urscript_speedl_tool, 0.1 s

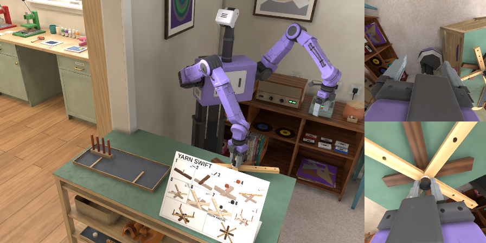R 309 987 1309, 1 100 1, -62 0 78, 29. L 780 773 1504, 0 100 0, -78 0 -63, 94. Base. Camera 1075, 2 50 87, 100 -3 0

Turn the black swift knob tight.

speedl(in_tool([0.004, 0.005, 0.001, 0.00, 0.03, 1.98]), a=5) # right
rq_move(210) # right
speedl(in_tool([0.000, 0.000, 0.000, 0.00, 0.00, 0.00]), a=5) # left
rq_move(0) # left
set_base([0.000, 0.000, 0.00])
